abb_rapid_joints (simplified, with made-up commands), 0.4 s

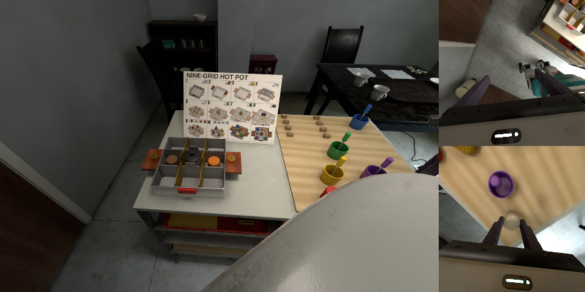R joints 79 118 -106 62 -72 70 -65, 46 -778 88, 0 0 -100, 8 -100 0, 47. L joints -1 130 40 100 -40 111 -144, 301 321 497, 0 0 -100, 0 -100 0, 128. Torso joints 400. Base. Head -34 45. Camera 137 -47 572, 59 -40 -70, -57 -82 0
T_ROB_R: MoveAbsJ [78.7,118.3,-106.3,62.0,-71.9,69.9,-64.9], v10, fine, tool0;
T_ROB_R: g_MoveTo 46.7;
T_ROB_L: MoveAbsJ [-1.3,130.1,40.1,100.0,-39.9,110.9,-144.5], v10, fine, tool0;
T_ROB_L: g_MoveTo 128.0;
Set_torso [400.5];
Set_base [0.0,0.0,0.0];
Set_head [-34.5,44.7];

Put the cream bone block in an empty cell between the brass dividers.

T_ROB_R: MoveAbsJ [70.2,122.8,-87.2,64.9,-74.2,82.3,-63.2], v300, fine, tool0;
T_ROB_R: g_MoveTo 32.7;
T_ROB_L: MoveAbsJ [-1.2,130.2,40.2,99.7,-39.8,111.1,-144.6], v10, fine, tool0;
Set_torso [399.0];
Set_base [-0.1,0.0,0.0];
Set_head [-34.4,44.7];
